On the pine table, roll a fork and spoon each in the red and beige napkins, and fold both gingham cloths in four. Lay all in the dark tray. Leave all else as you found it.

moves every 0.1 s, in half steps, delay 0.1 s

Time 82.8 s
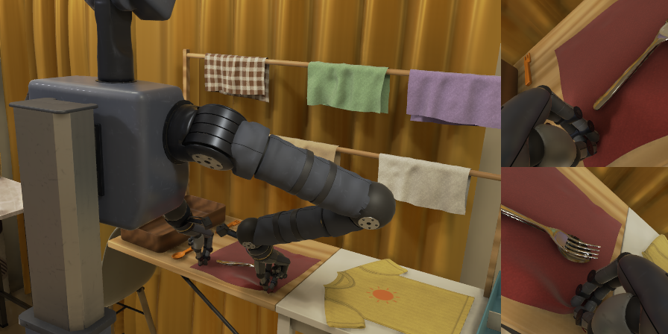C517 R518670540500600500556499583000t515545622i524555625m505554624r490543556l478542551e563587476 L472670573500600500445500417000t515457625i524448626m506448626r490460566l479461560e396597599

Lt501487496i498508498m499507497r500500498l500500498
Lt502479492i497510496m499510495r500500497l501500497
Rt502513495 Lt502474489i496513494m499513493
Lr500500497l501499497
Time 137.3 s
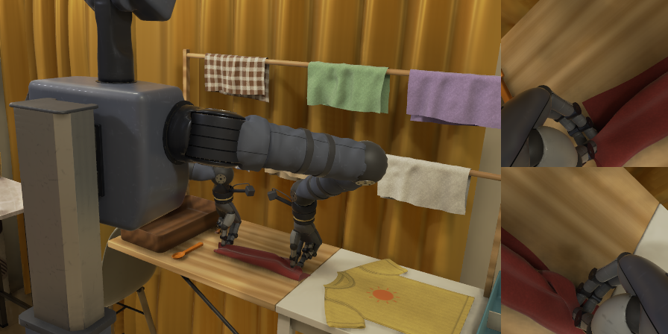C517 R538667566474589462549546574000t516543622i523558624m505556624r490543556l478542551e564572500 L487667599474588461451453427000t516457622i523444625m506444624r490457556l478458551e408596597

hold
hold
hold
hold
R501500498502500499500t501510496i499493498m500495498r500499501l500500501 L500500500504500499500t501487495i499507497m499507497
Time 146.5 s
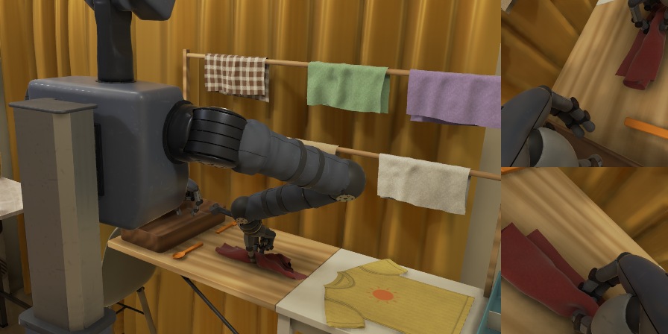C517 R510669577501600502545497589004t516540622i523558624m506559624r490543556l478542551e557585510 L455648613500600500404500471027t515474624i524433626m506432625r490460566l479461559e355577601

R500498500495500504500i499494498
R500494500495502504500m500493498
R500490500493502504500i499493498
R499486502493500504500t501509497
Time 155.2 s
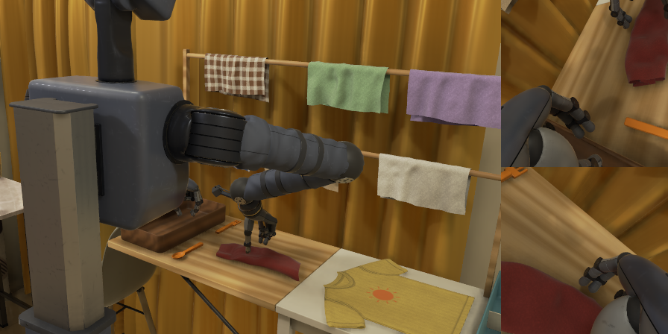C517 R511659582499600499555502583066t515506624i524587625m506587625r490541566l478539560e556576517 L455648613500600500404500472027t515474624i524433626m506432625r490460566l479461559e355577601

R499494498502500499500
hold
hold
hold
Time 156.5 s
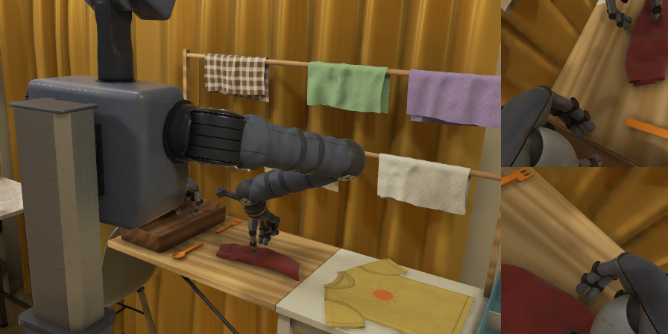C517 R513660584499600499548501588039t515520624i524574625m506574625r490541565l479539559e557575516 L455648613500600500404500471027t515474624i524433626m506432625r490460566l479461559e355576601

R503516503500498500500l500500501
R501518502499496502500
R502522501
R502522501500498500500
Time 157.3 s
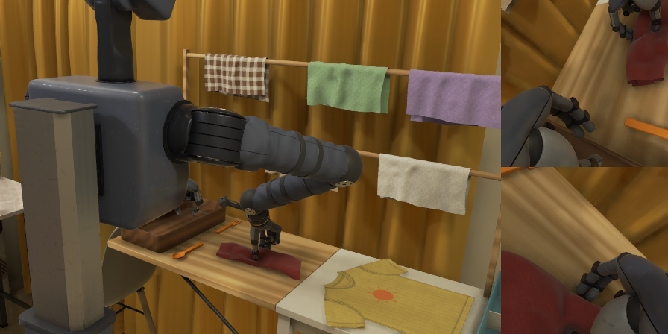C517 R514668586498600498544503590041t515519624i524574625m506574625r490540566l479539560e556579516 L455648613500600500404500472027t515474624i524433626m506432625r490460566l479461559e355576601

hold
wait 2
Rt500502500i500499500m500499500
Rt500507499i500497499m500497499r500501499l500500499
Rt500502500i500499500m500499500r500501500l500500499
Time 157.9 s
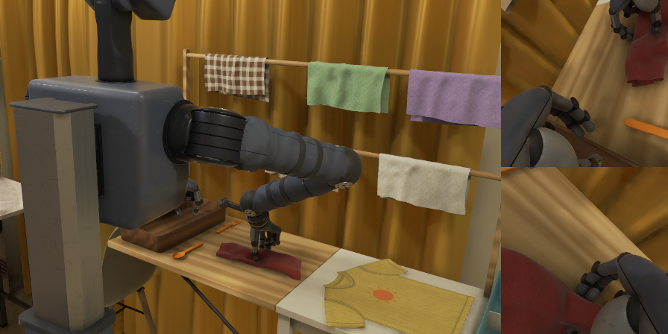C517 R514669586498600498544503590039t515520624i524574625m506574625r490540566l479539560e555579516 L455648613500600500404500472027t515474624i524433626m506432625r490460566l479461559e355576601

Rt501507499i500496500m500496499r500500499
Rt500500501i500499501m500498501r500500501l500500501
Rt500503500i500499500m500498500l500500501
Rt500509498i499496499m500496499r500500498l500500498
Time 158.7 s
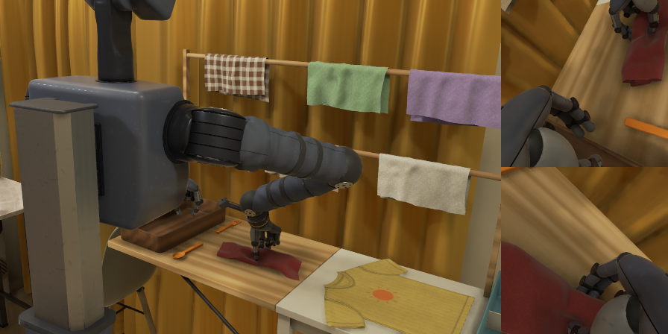C517 R514669586498600498544503590029t515526624i524570625m506570625r490540566l479539559e555579516 L455648613500600500404500471027t515474624i524433626m506432625r490460566l479461559e355576601

Rt501516496i499492498m500492498
Rt501514496i499493498m500493498r500500497l501500497
Ri500494499m500494498r500500497l501501497
Rm500496499
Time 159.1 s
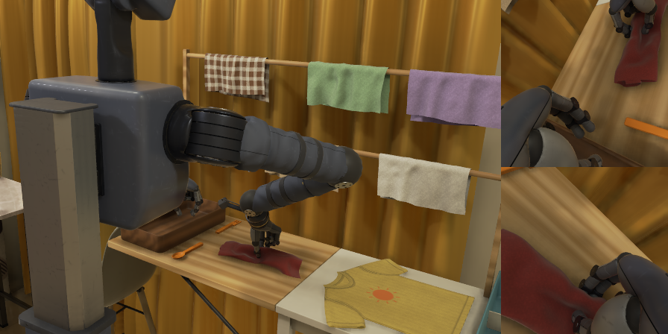C517 R514669586498600498544503590008t516540621i523562624m506562623r490540562l479539557e555579516 L455648613500600500404500471027t515474624i524433626m506432625r490460566l479461559e355576601

Rt500505498m500496499r500500497l500500498
Rt500507498i500495499m500496499r500500497l500500498
Rm500495499l500500498
R500500500498498501500r500501498l500501498
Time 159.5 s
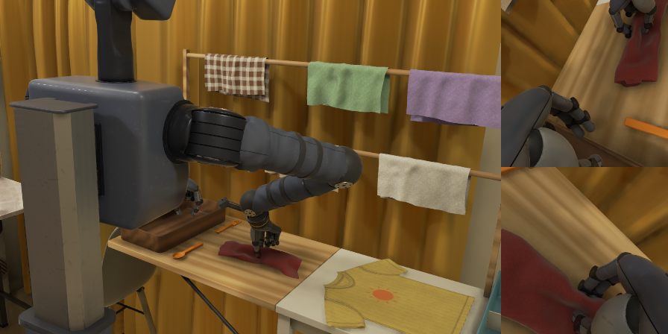C517 R514669586498600498544503590007t516539621i523561624m506561623r490540559l479540554e555579516 L455648613500600500404500471027t515474624i524433626m506432625r490460566l479461559e355576601

Rt501508498i499495499m500495499l500501498
R500500500500500500500t501509498m500495499r499501498
Rt501509497i499494498r499501499l500501499
Rt501510497m500494498
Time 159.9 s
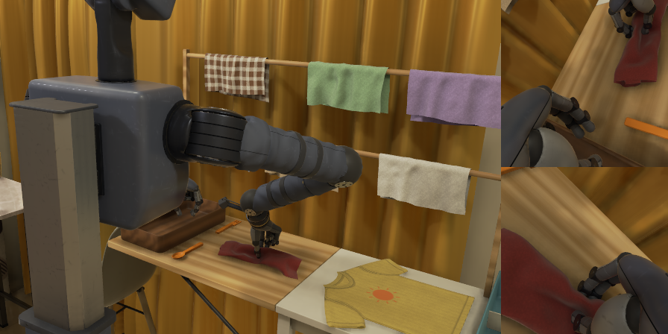C517 R514669586498600497544503590006t516539622i523561625m506560624r490541557l479541552e555579516 L455648613500600500404500471027t515474624i524433626m506432625r490460566l479461559e355576601

Ri499493498r500502499
hold
Rt500511496
R499498498m499494498
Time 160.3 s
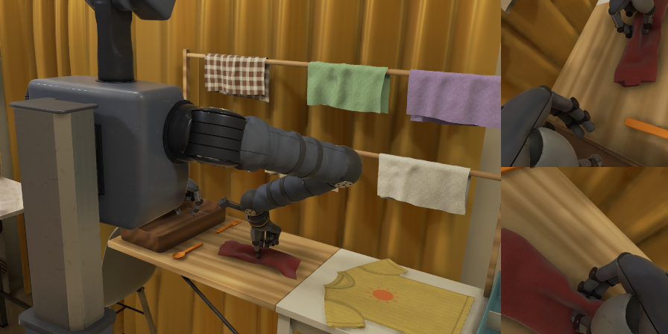C517 R514669586498600497544503590005t516539623i523560624m507559624r490543556l478542551e555579516 L455648613500600500404500471027t515474624i524433626m506432625r490460566l479461559e355576601

R499494498498502501500
R499490498496502501500e500486508
R495486497495502504500
R495482497493504504500i500495499
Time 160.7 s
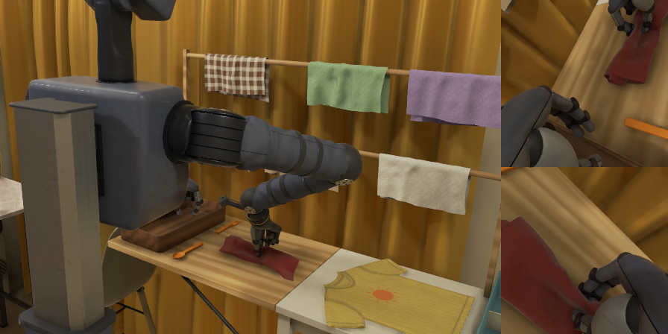C517 R514668585497600495544505589002t516541622i523558624m506558624r490543556l478542551e556578517 L455648613500600500404500472027t515474624i524433626m506432625r490460566l479461559e355577601

R494480495492504502500
R494480495493504504500
R494482495491504505500t501510497m500494498
R496484495489504505500
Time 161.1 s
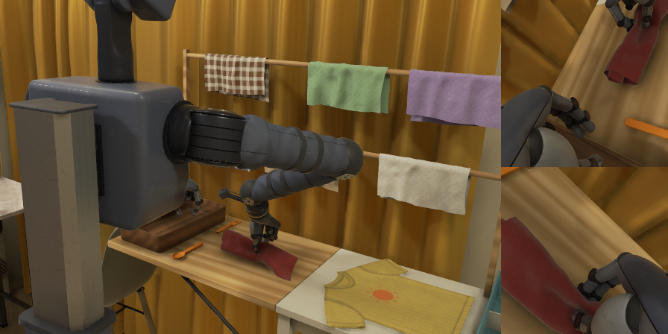C517 R513664584494599490547512587002t516541622i523557624m506558624r490543556l478542551e556575518 L455648613500600500404500472027t515474624i524433626m506432625r490460566l479461559e355577601

R494484495485506507500t501511496i499495498
R494482493482506510500i499494498m500493497
R491482490481506512500
R493482490479506513500e498480509
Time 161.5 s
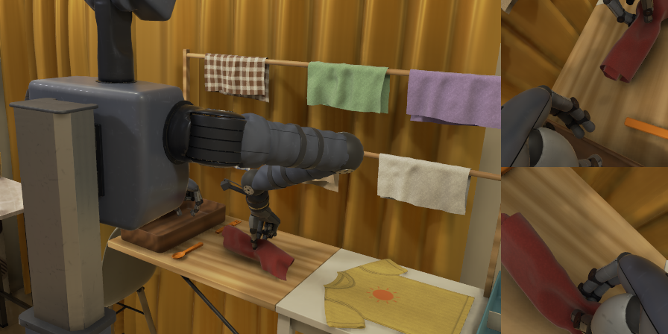C517 R511660582487597478549525583002t517540623i523557624m507558624r490543556l478542551e556572519 L455648613500600500404500471027t515474624i524433626m506432625r490460566l479461559e355577601

R491484490477504513500e497480511
R491486490477504515500t500512495
R491486490481504512500
R496490493486504508500
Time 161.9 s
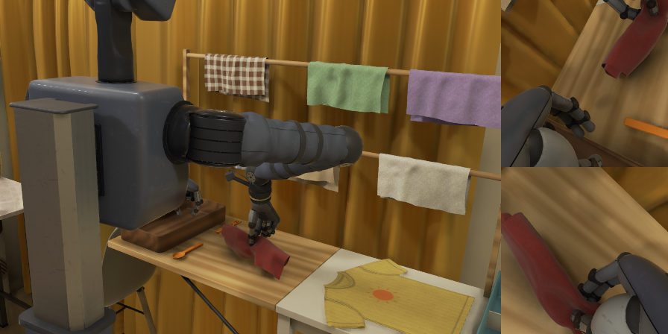C517 R509656579476590464549544576002t517540623i523556624m507558624r490543556l478542551e556569521 L455648613500600500404500472027t515474624i524433626m506432625r490460566l479461559e355577601

R496494495492502507500
R499498496495502504500t500512496
hold
hold
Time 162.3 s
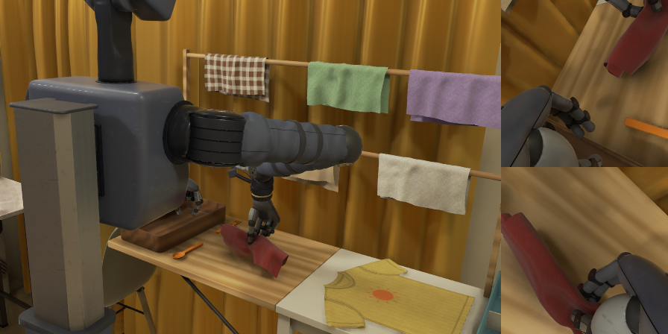C517 R508655578472587459548550572002t516540623i523556624m507557624r490543556l478542551e555568521 L455648613500600500404500472027t515474624i524433626m506432625r490460566l479461559e355577601

R498498501
Rt500513495
hold
hold
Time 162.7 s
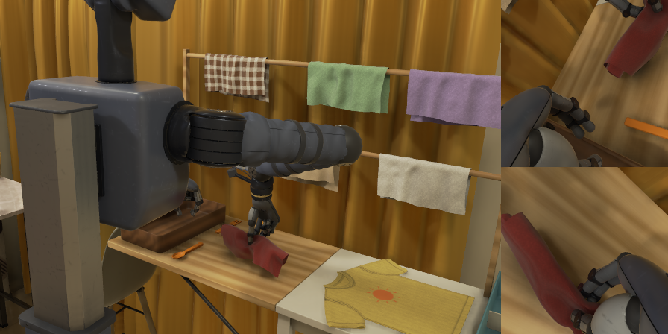C517 R508655578472587459548550572002t516540623i523556624m507558624r490543556l478542551e555568521 L455648613500600500404500471027t515474624i524433626m506432625r490460566l479461559e355577601

hold
hold
hold
hold
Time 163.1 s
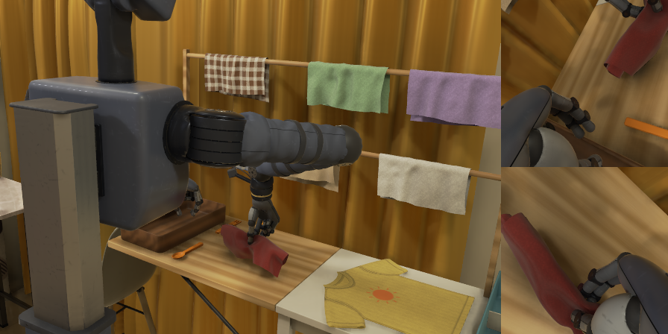C517 R508655578472587459548550572002t516540623i523556624m507558624r490543556l478542551e555568521 L455648613500600500404500471027t515474624i524433626m506432625r490460566l479461559e355577601

hold
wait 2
R500502500500498500500
R502504499498498501500
R499504498497496503500
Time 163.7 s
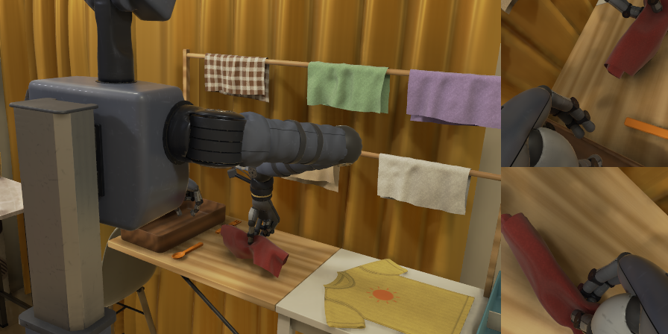C517 R508656578472586458548550572002t516540623i523556624m507558624r490543556l478542551e555568521 L455648613500600500404500471027t515474624i524433626m506432625r490460566l479461559e355577601

R499506498495494504500
R499508498493494504500
R499510498493494504500
R499512498493492504500
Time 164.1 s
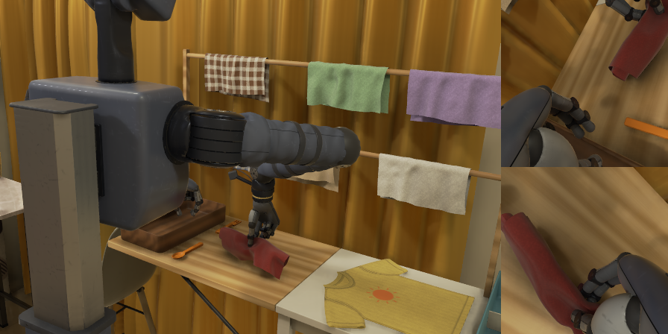C517 R508657578471584453543555572001t516540623i523556624m507557624r490543556l478542551e555569522 L455648613500600500404500471027t515474624i524433626m506432625r490460566l479461559e355577601

R499512496491492505500
R499512496493492504500
R496512495493492504500
R493510492492492502500
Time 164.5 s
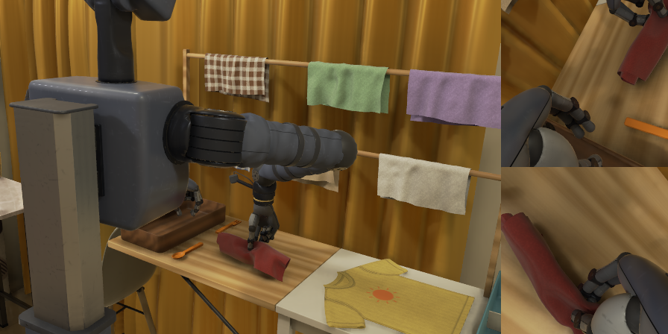C517 R507660577472580447537560571001t516540623i523556624m507557624r490543556l478542551e553572523 L455648613500600500404500471027t515474624i524433626m506432625r490460566l479461559e355577601

R493510490494492502500
R492512486495490504500
R488514483493490504500
R486512481494494502500
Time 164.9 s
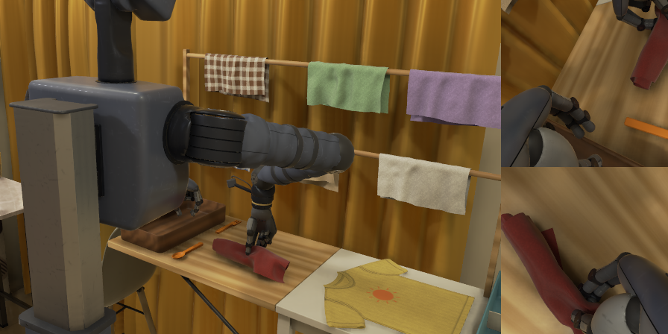C517 R506663574474576441530565570001t516540623i523556624m507557624r490543556l478542551e552574524 L455648613500600500404500471027t515474624i524433626m506432625r490460566l479461559e355577601

R488510483496496501500e497500503
R489510485
R490508486
R490508486
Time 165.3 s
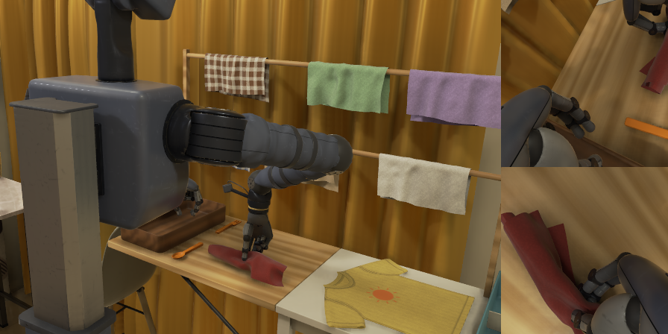C517 R503665570475574438527567569001t516540623i523556624m507557624r490543556l478542551e551575525 L455648613500600500404500471027t515474624i524433626m506432625r490460566l479461559e355576601

R492506488
R494506487
R495504491
hold
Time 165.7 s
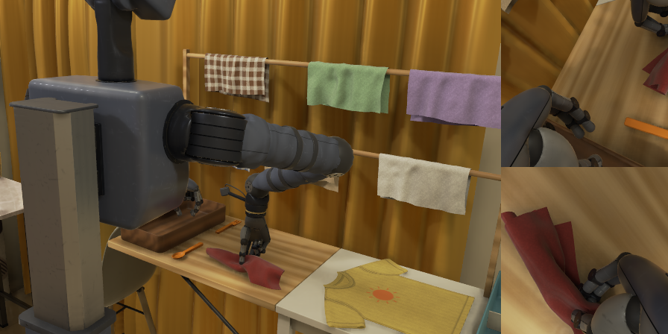C517 R501667567474574438528567569001t516540623i523556624m507557624r490543556l478542551e552576524 L455648613500600500404500472027t515474624i524433626m506432625r490460566l479461559e355576601

hold
hold
hold
hold
hold
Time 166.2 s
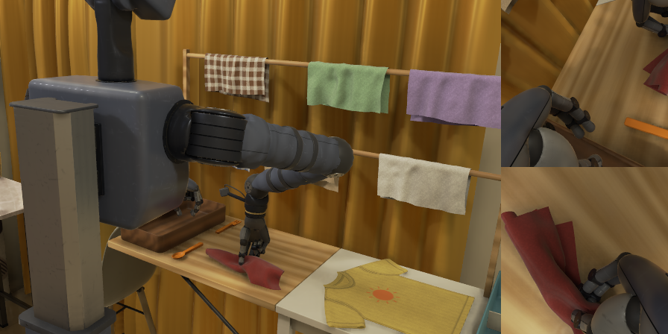C517 R501667567474574438528567569001t516540623i523556624m507557624r490543556l478542551e552576524 L455648613500600500404500472027t515474624i524433626m506432625r490460566l479461559e355576601

R500496500501500498500
R501492502505500496500
R502488501510500497500
R502486501511500497500
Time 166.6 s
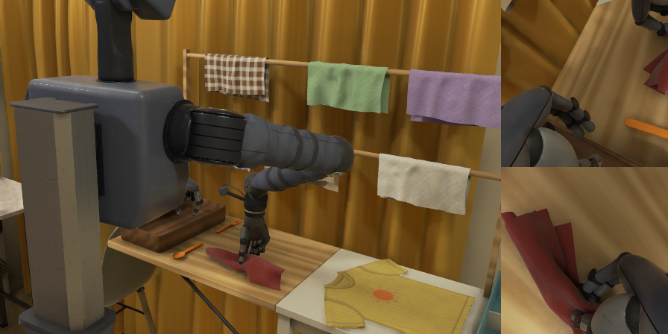C517 R501666567476576440529564571001t516540623i523556624m507557624r490543556l478542551e552575524 L455648613500600500404500471027t515474624i524433626m506432625r490460566l479461559e355576601

R503480503513500494500
R504478505517500493500
R504478505519500492500
R504478505519500492500
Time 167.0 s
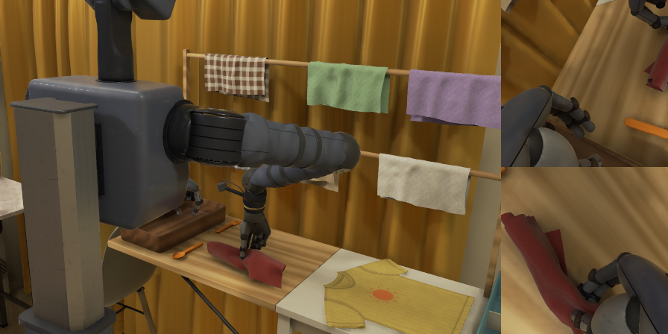C517 R502662569479584449531555578001t516540623i523556624m507557624r490543556l478542551e554572521 L455648613500600500404500471027t515474624i524433626m506432625r490460566l479461559e355576601

R504478507519500492500
R506480507517500493500e510484491
R507482508517500493500e510484491
R508482512519500492500
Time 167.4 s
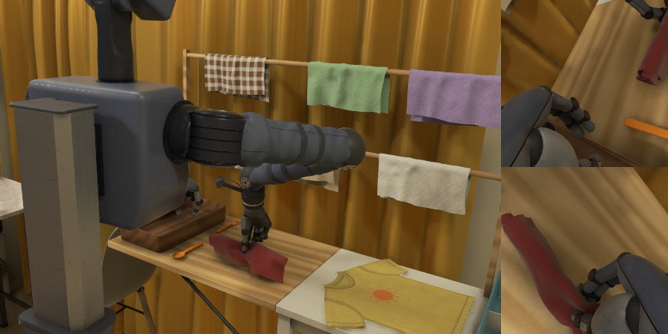C517 R504658571484591462534541584001t516540623i523556624m507557624r490543556l478542551e557569518 L455648613500600500404500472027t515474624i524433626m506432625r490460566l479461559e355577601

R510482514520500492500
R513482517520500492500
R514482519522502491500
R517482522524502491500
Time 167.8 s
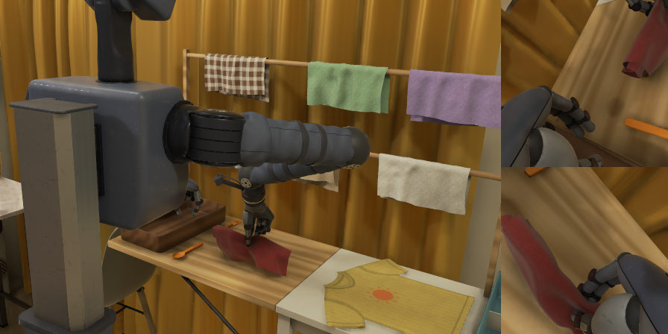C517 R506654575490597477536525590001t516541623i523556624m507557624r490543556l478542551e559568516 L455648613500600500404500471027t515474624i524433626m506432625r490460566l479461559e355577601

R517482522524502491500
R515482523522502489500
R515484523520502490500
R515486521520502492500e503500495
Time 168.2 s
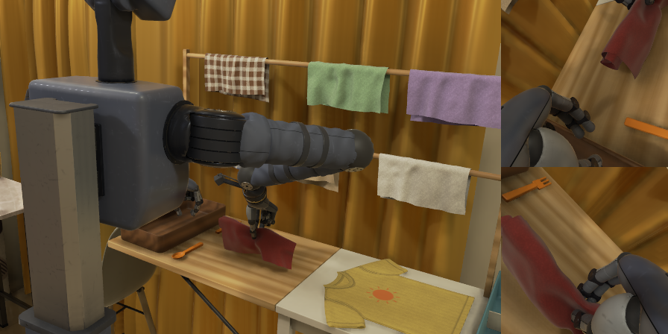C517 R510650581498600494539506592001t516540623i523556624m507557624r490543556l478542551e560569513 L455648613500600500404500471027t515474624i524433626m506432625r490460566l479461559e355577601

R513488517517502493500
R511490515515502493500
R507494510511500495500
R504496507506500498500
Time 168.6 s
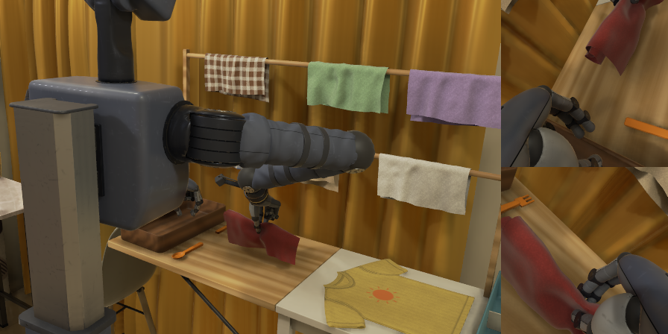C517 R513648585503600506540493591001t516540623i523556624m507557624r490543556l478542551e560569512 L455648613500600500404500472027t515474624i524433626m506432625r490460566l479461559e355577601

R503498503502500499500
hold
hold
hold
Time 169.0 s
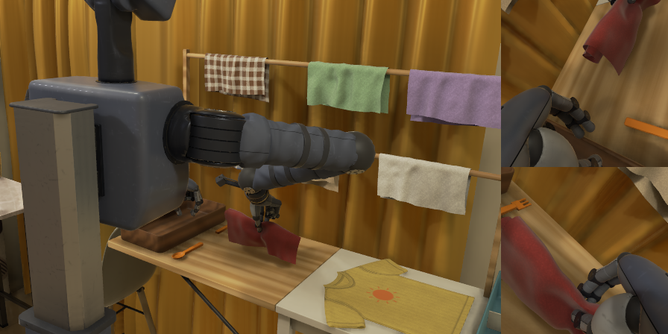C517 R514648586503600508540491591001t516540623i523556624m507557624r490543556l478542551e560570512 L455648613500600500404500471027t515474624i524433626m506432625r490460566l479461559e355577601

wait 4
R500500500502500499500
R499500498506500498500
R499502496509500495500
R499506496515498493500
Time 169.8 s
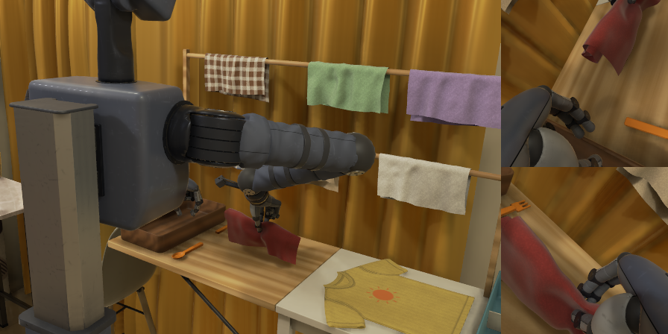C517 R514648586504599511540488591001t516540623i523556624m507557624r490543556l478542551e560570511 L455648613500600500404500471027t515474624i524433626m506432625r490460566l479461559e355577601

R499508496522498489500
R499510496526498488500
R499512496528496489500e497530489
R499514496526496490500
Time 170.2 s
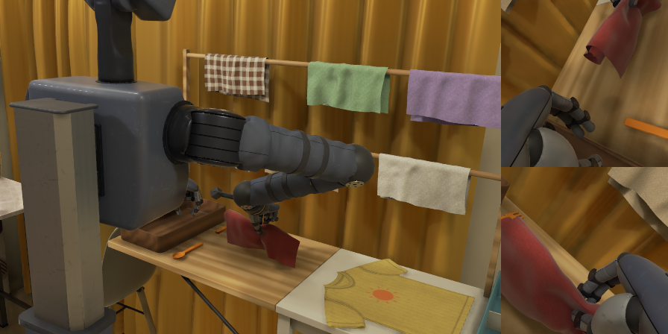C517 R514650586511596527537470588001t516540623i523556624m507557624r490543556l478542551e560576509 L455648613500600500404500471027t515474624i524433626m506432625r490460566l479461559e355577601

R499514496524496491500
R499514496519498492500
R499514496513498494500
R496514495
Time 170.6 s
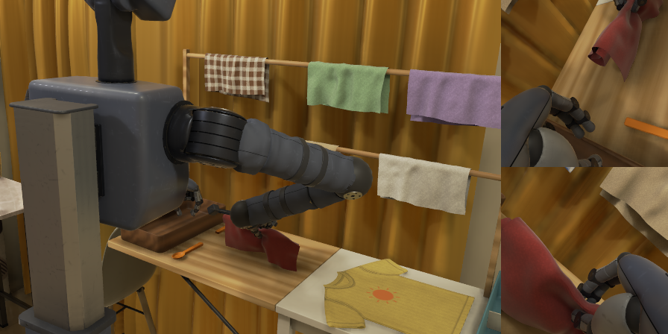C517 R514653585516589543532454583001t516540623i523556624m507557624r490543556l478542551e559583507 L455648613500600500404500471027t515474624i524433626m506432625r490460566l479461559e355577601

R493516492502498499500
R490518486
R488518483500498500500
R485518477e496510499
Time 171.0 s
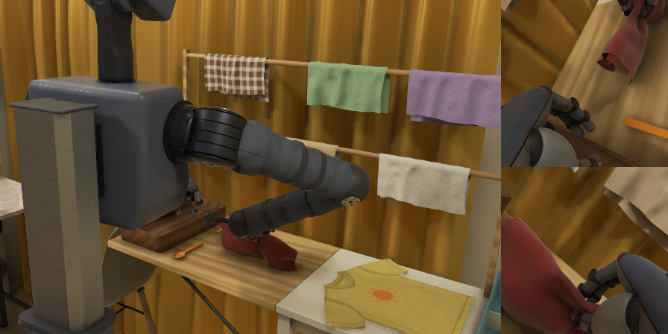C517 R512657583517588544531453582001t516540623i523556624m507557624r490543556l478542551e558586506 L455648613500600500404500471027t515474624i524433626m506432625r490460566l479461559e355577601

R484518476
R484518476
R485516477
R486512481496498501500
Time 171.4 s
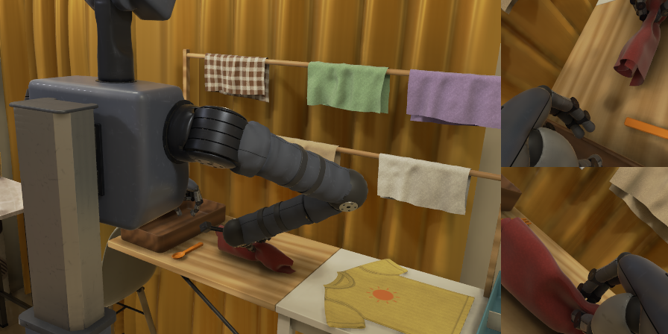C517 R509661578516588545530453583001t516540623i523556624m507557624r490543556l478542551e557589505 L455648613500600500404500471027t515474624i524433626m506432625r490460566l479461559e355577601

R486510481490498503500
R486508481487500504500
R486508481483500507500e502492506
R488508483481500508500e503486510
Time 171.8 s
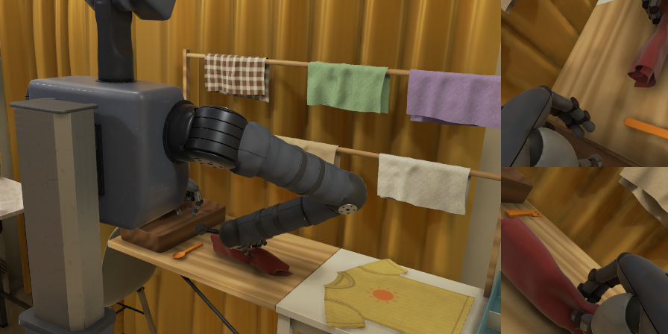C517 R506663574513592538531460586001t516540623i523556624m507557624r490543556l478542551e556591505 L455648613500600500404500472027t515474624i524433626m506432625r490460566l479461559e355577601

R490506486481500506500
R493504490485500505500
R496500493490500503500
R499500496494500502500
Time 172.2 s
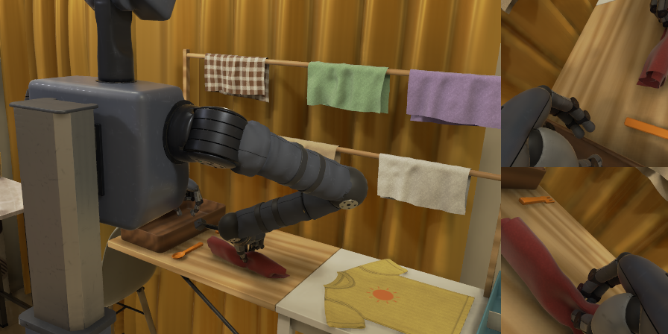C517 R504665570509596526532472590001t516540623i523556624m507557624r490543556l478542551e557588506 L455648613500600500404500472027t515474624i524433626m506432625r490460566l479461559e355577601

hold
hold
hold
R500500500496500501500
R501500502489500505500
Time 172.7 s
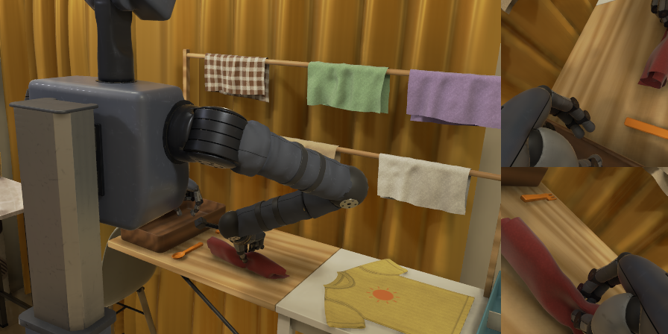C517 R503665570509597524533474591001t516540623i523556624m507557624r490543556l478542551e557588506 L455648613500600500404500471027t515474624i524433626m506432625r490460566l479461559e355577601

R501500504481500508500
R502502506473500508500
R502504506467500510500
R502502508466500512500e502462527
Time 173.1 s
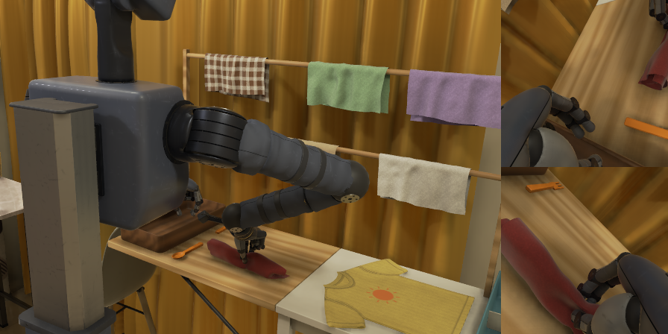C517 R504666570504599511533489594001t516540623i523556624m507557624r490543556l478542551e558584508 L455648613500600500404500471027t515474624i524433626m506432625r490460566l479461559e355577601

R504502507468500512500e499462530
R504502507468500512500e497468526
R504502507470500511500e493476525
R504502507472500511500e492474528
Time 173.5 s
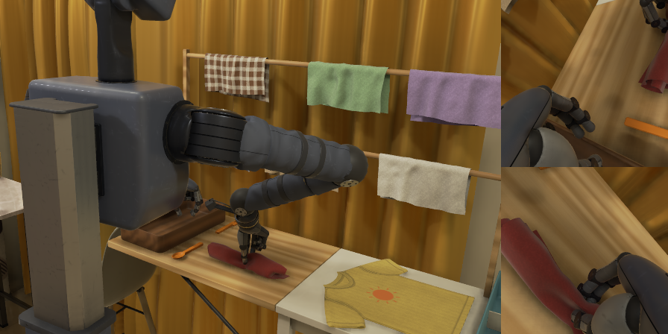C517 R504666571495599486533515593001t516540623i523556624m507557624r490543556l478542551e557577514 L455648613500600500404500471027t515474624i524433626m506432625r490460566l479461559e355577601

R502504508470500511500
R505504509468500512500
R505502509470500511500
R505502509472500511500
